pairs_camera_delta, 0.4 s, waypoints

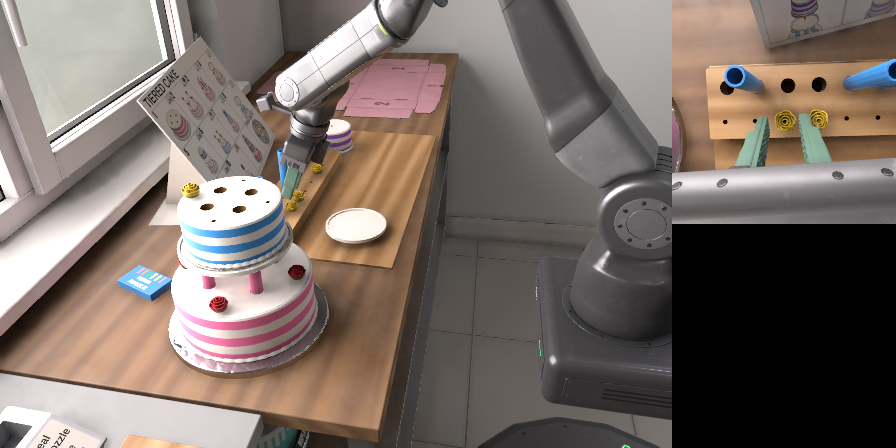R -86 -70 1109, -28 77 58, 23 -53 81, 30. Base. Camera 612, -6 -84 -53

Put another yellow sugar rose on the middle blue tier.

position x=+3 y=+29 z=+18 | base forward=+0 left=+0 turn_left=+0.0
